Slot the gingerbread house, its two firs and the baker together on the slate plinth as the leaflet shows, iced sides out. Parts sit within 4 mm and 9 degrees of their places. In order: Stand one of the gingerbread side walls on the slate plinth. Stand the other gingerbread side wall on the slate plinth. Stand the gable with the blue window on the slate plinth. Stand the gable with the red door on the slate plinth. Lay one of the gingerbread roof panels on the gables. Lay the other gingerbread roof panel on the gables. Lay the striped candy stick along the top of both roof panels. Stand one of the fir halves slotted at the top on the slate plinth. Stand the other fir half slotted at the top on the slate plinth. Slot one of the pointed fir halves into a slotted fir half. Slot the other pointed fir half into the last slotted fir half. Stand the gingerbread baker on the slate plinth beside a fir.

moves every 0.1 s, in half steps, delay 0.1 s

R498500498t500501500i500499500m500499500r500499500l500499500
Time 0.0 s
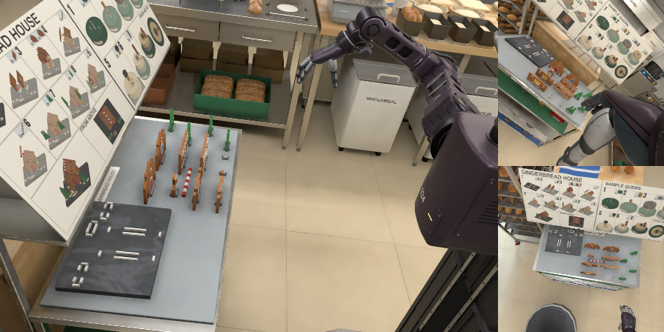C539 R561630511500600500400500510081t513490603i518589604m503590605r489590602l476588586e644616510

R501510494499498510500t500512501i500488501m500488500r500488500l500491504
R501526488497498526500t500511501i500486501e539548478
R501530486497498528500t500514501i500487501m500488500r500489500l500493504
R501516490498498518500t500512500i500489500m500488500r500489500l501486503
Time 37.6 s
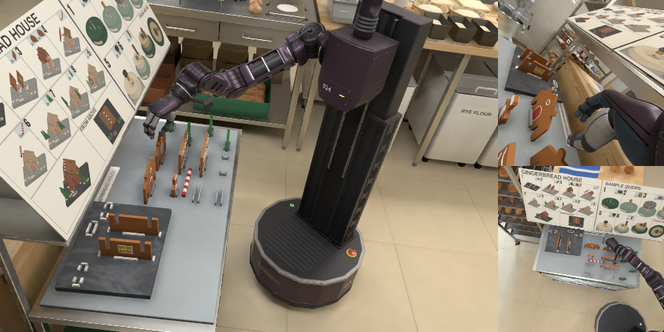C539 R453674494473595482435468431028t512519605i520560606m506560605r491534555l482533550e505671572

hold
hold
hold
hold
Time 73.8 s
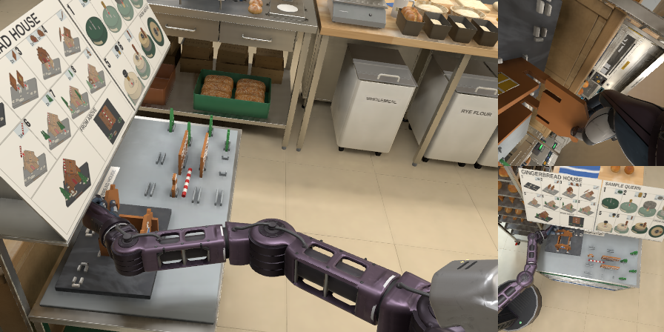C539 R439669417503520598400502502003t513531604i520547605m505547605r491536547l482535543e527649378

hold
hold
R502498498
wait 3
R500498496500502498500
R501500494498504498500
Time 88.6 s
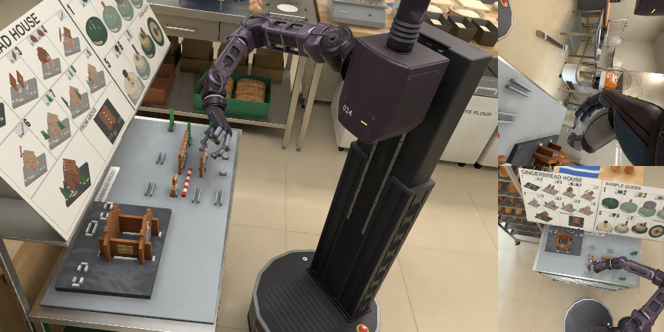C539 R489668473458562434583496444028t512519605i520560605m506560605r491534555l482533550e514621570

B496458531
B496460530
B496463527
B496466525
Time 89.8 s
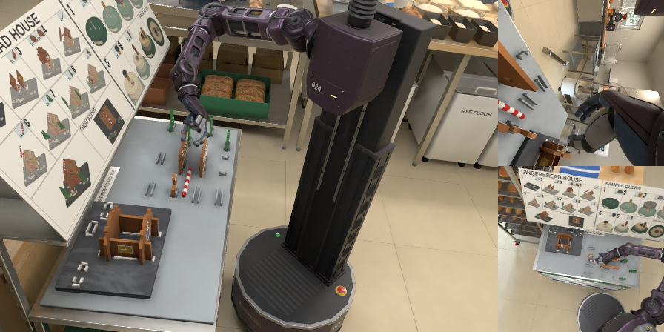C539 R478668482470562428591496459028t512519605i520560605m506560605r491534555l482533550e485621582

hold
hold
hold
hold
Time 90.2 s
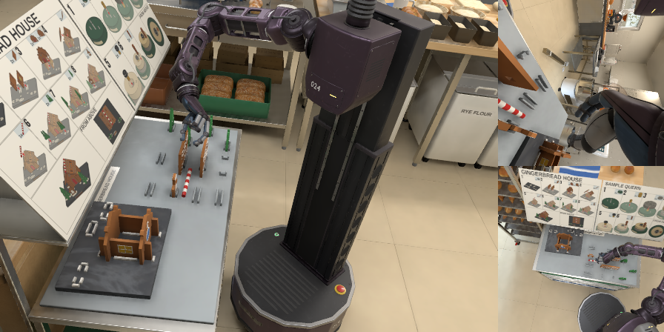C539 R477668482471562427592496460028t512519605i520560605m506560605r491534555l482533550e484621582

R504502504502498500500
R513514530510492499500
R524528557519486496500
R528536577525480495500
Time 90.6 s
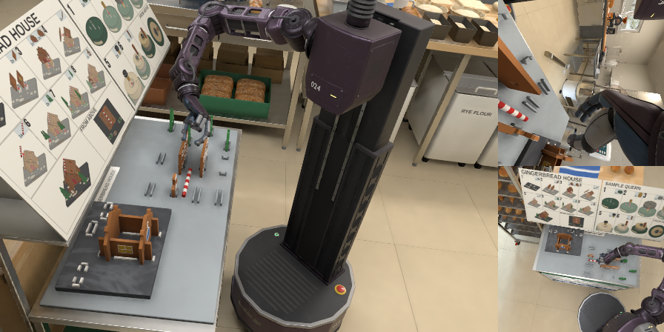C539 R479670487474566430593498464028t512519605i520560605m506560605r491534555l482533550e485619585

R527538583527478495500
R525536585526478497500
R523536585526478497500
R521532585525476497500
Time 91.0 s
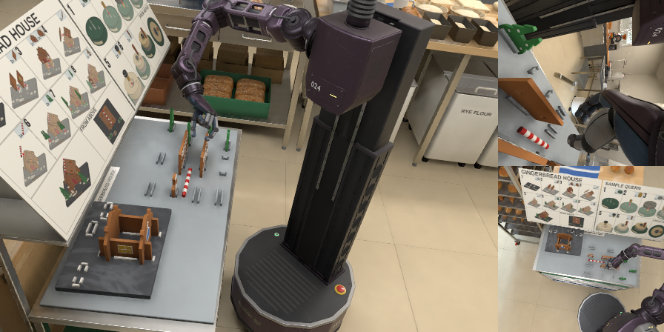C539 R485678504486578439597500477028t512519605i520560605m506560605r491534555l482533550e488615589

R517532582525476495500
R513524566521480496500
R507518545514486498500
R503510525508494499500
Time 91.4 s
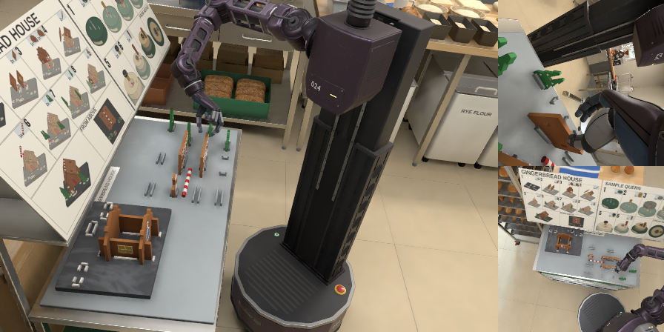C539 R487683516495585448599500490028t512519605i520560605m506560605r491534555l482533550e490613591

R503504510
hold
R502500498502498500500
hold
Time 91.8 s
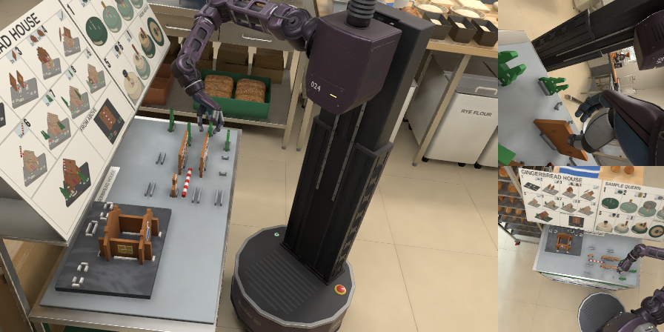C539 R488684519496586450600500491028t512519605i520560605m506560605r491534555l482533550e490612592

hold
hold
R496498465500496500500
R493496437500492500500
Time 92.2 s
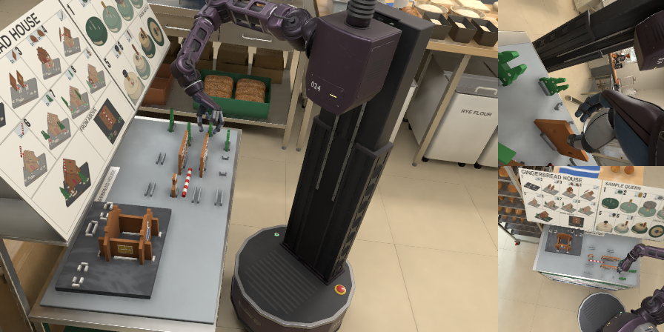C539 R487684518497587450600500493028t512519605i520560605m506560605r491534555l482533550e489614591

R492496441500492500500
R495498467
hold
hold
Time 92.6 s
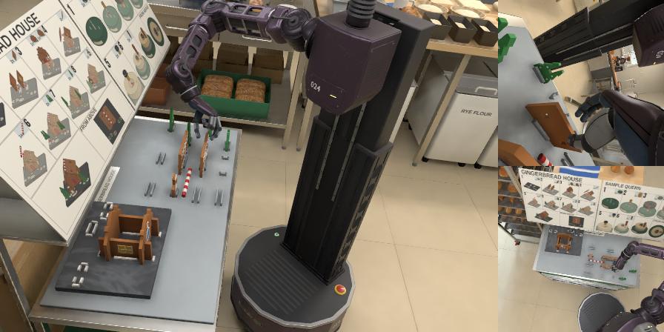C539 R486684510499587450600500496028t512519605i520560605m506560605r491534555l482533550e486619586

hold
hold
R502500498
R502504496t501506500i500496500m500495500
R505514492500502500500
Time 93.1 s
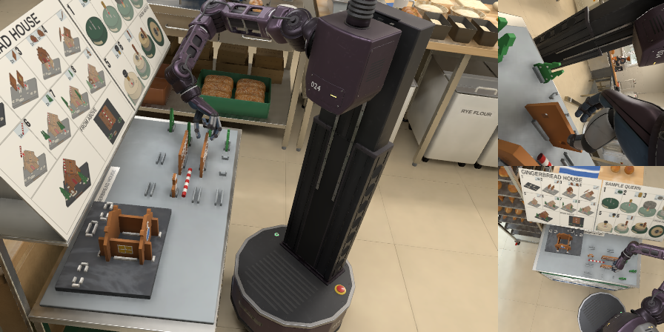C539 R486684510498587450600500496027t512520605i520559605m506559605r491534555l482533550e486619586

R503524486i500496500m500495500
R502532482t500501499i499500500m500499499
R500532480t500506499i499498500m500497499r500500499l500500499
R502526484t500501500i499500500m500499500r500499500l501500500
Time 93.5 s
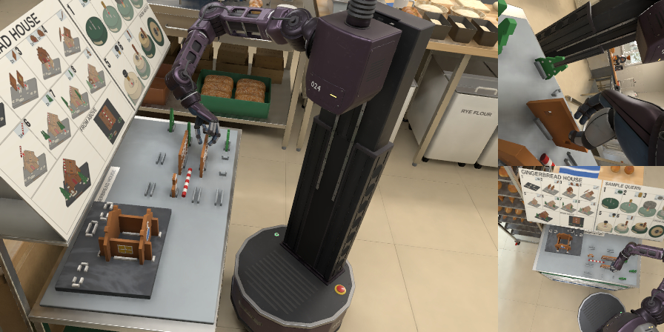C539 R486689507498587450600499496018t513525604i519556605m506554605r491534555l482533550e485623583

R501516490t500505499i500497500m500497500r500500499l501500499
Rt501508498i500496499m499496499r500500498l501500498
R502500498t500497500i501499500m500501500r500500501l500500501
hold
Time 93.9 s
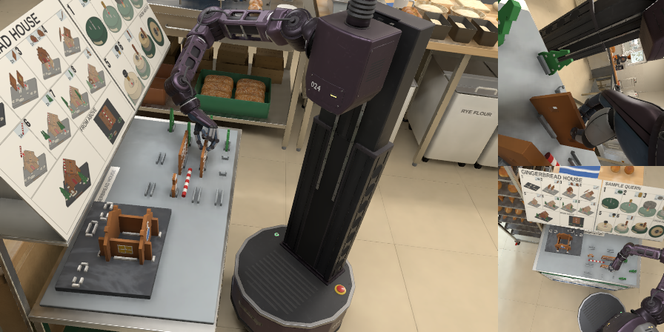C539 R486691506498587450600500495008t513531603i519553605m505551604r492534554l482533548e485624582

Rt499499502i501498501m500497501
Rt499501501m500496501
Rt500503500i500495500m500495500
Rt500505500i500494500m500494500
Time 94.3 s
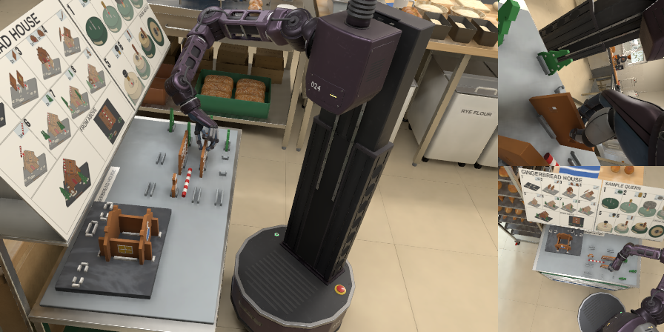C539 R486691506498587450600500495010t512528605i520551606m505550606r492534556l482533550e485624582

Rt500505500i500494500m500494500
Rt500501500i500494500m500497500
Rt500503499i499497500m500498499
Rt501508498i499497499m500496498r500500499l500500499
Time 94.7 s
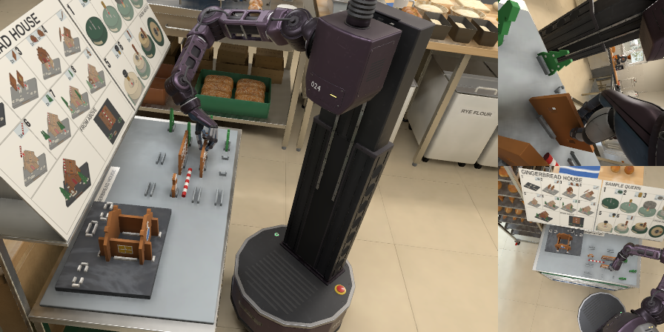C539 R486691506498587450600500495005t512529605i520546606m506546606r492534556l482533550e485624582

Rt501514496i498496498m499495497r500500497l500500498
Rt501515495i499495497m499494497l501500498
R500496498l501500498
R502488498t501513496r500500498l501500498
R502480498t501512496i498494498r500500498
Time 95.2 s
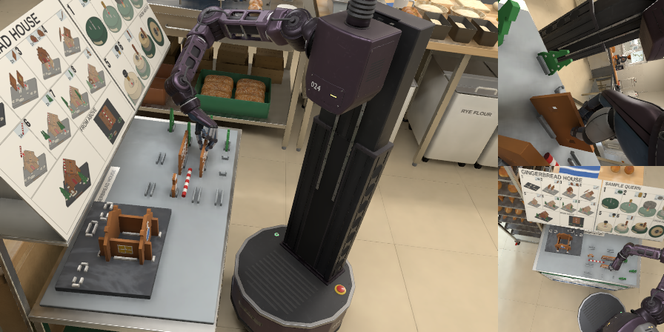C539 R486691506498587450600500495003t512531605i521547605m505546606r492534553l482533548e485624582

R502476498
R502480500r500500498l500500498
R502488500
hold
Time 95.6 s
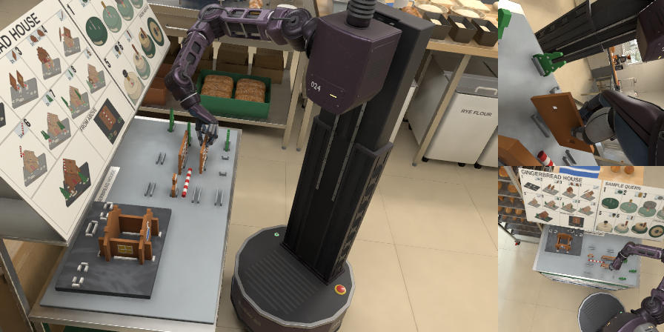C539 R486687506498587450600500495004t512530605i520547606m505546606r492534550l482533546e485622583

Rr500500498l500501498
hold
R501494494500502500500
R499472472496516500500
R496450445492530499500r500501499l500501499
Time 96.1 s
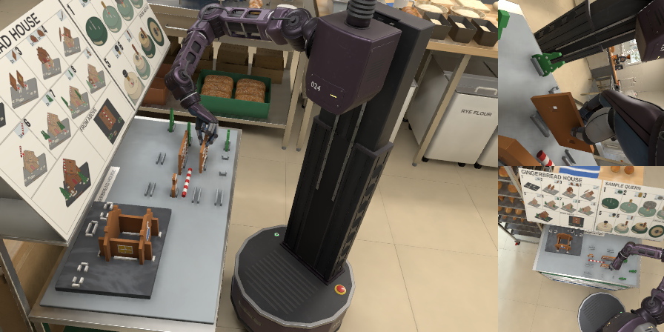C539 R486686505498587450600500494004t512530605i520547606m505546606r492534548l482534544e485622583

R490440425490538499500
R487444416488540495500
R482452410487540493500
R480458409485540490500r500501499
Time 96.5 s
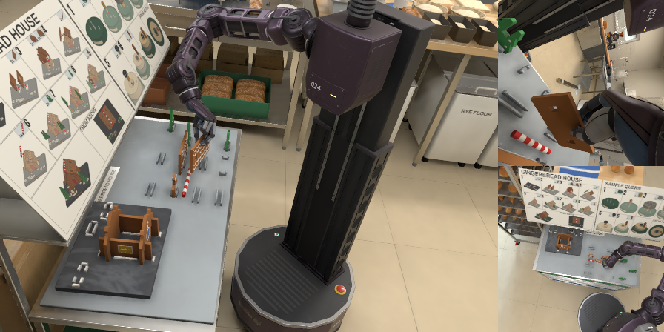C539 R483675489485583446594495467003t512530605i520547606m505546606r492534548l482535543e483622580

R476464407483538490500
R476468407483538490500e482514458
R474470409481538490500
R471472410479536488500
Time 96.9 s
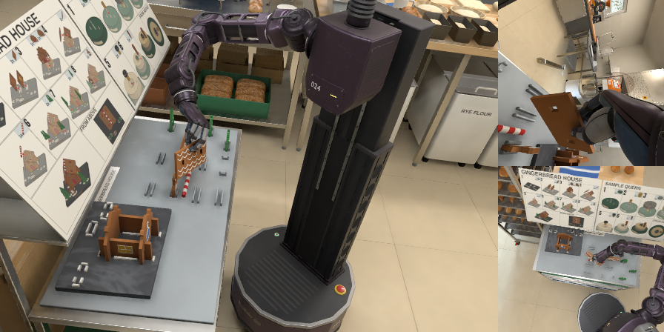C539 R478668471477578442582484446003t512530605i520547606m505546606r492535547l482535543e479626571

R471474414479534486500
R469474414477534486500
R467476416477534486500
R467480418475532485500
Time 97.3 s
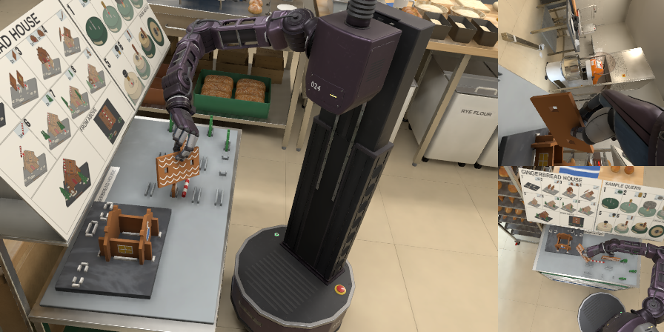C539 R472663457472573438569470434003t512530605i520547606m505546606r492535547l482535543e477628564

R468482422473530485500
R468484424473530485500
R468486426474528483500
R469488432473526485500
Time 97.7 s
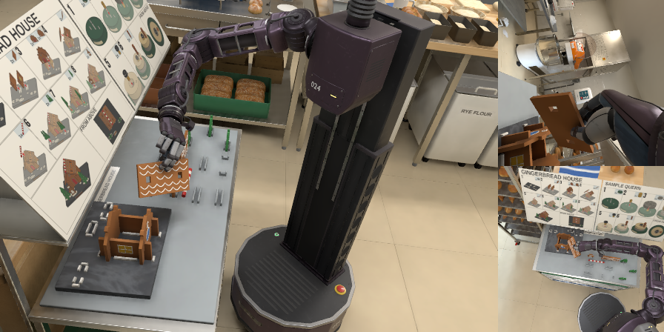C539 R464659440466565432548450428003t512530605i520547606m505546606r492535547l482535543e476633551

R481494456481518490500
hold
Rt500512496r499501500
hold
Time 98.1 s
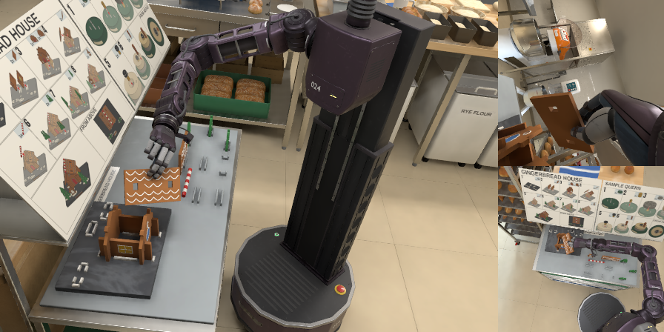C539 R461658434464560429540441430003t512530605i520547606m505546606r492535547l482535543e476634546

hold
hold
hold
B503506498
B507513496
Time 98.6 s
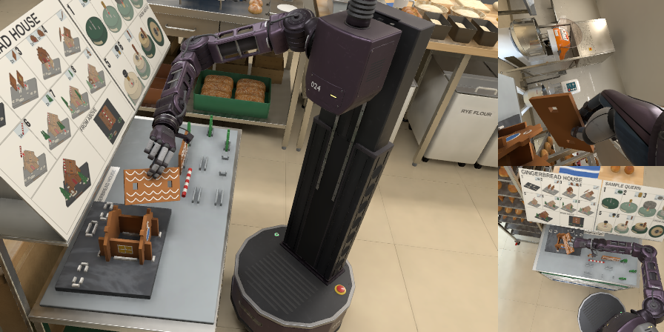C539 R461658434463560429540442430003t512530605i520547606m505546606r491536547l482535543e476634546

B509516495
hold
hold
hold
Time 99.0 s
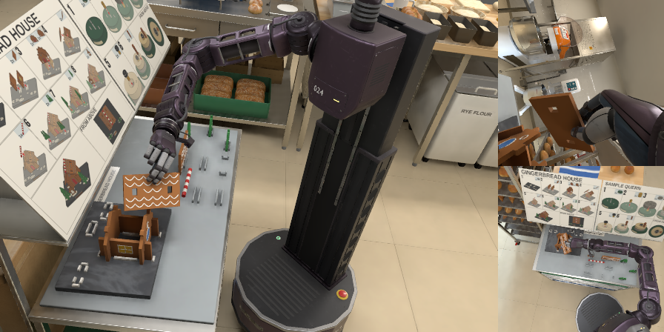C539 R462659428463561430540442429003t512530605i520547606m505546606r491536547l482535543e478634542

hold
hold
hold
hold
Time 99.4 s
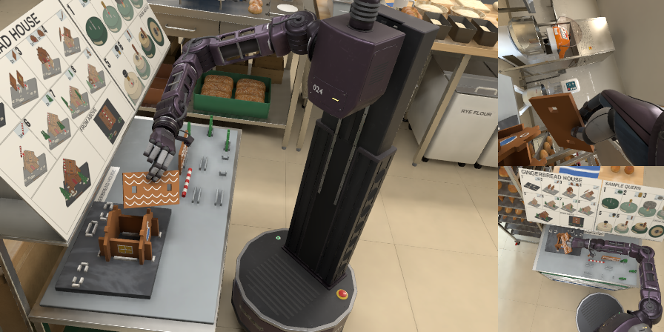C539 R462659431463560429540442429003t512530605i520547606m505546606r491536547l482535543e477634542

hold
hold
R494514477491510493500
R487530450481522488500e509526451
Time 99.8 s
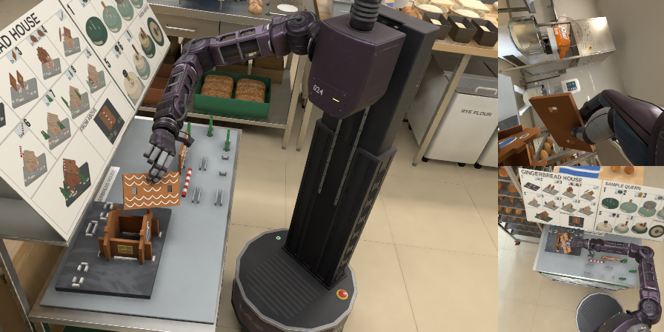C539 R462658430463560429540442429003t512530605i520547606m505546606r491536547l482535543e477634542

R479542435478530484500
R473542437478532484500
R466548442478534484500
R464550446480534484500
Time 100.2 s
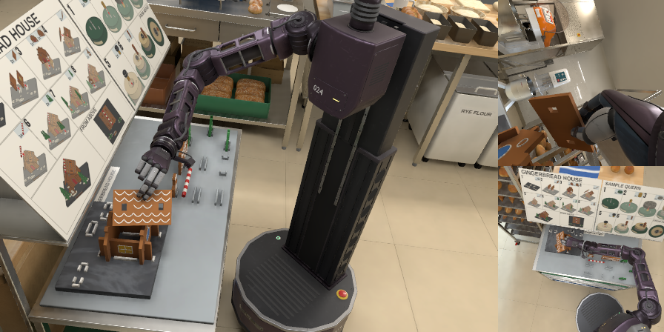C539 R456666419456555429519428433003t512530605i520547606m505547606r491536547l482535543e482644528

R468544458485528486500
R477532471489522491500
R487518487
R495508493498506500500
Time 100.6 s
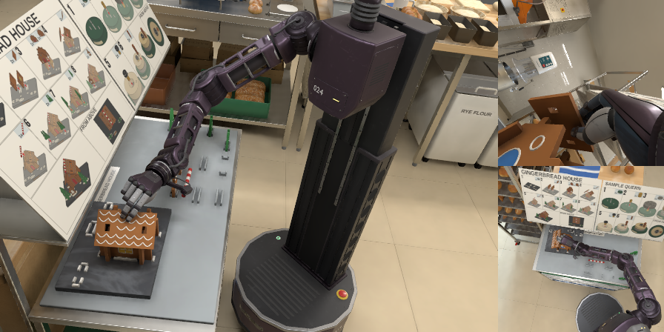C539 R451673412449552432503422438003t512530605i520546606m505547606r491536547l482535543e487649519

R498500498500502500500
hold
hold
hold
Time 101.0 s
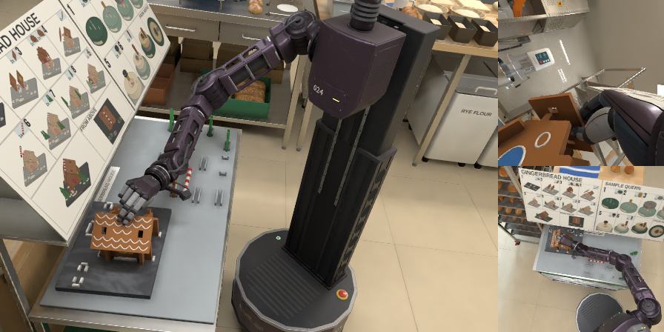C539 R449674411448552432501421439003t512530605i520546606m505547606r491536547l482535543e488649517

R504498500
hold
R504498502498502500500
R503500506494504499500
R503506512
R504512517
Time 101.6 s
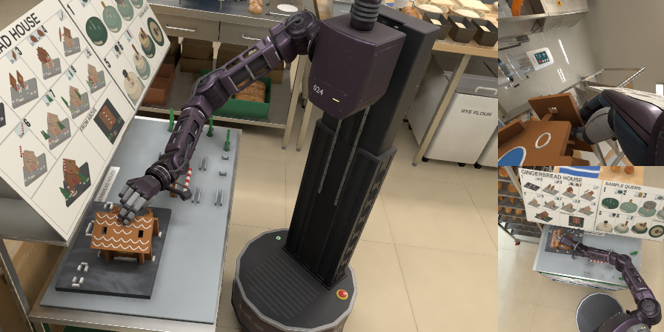C539 R450675412447550432500420440003t512530605i520546606m505547606r491536547l482535543e489650517

R502514514
R503510508
hold
hold
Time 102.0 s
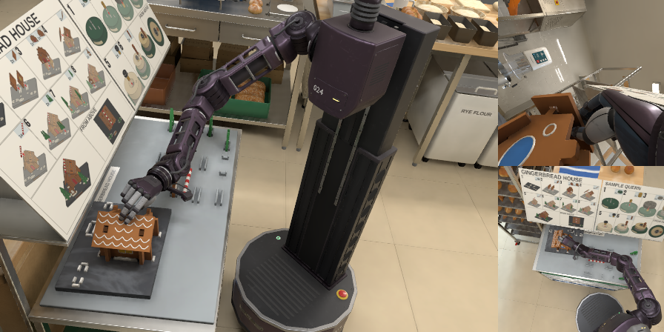C539 R450677414447550432500419441003t512531605i520547606m505546606r491536547l482535543e489651519

hold
R504500500
R506500501
hold
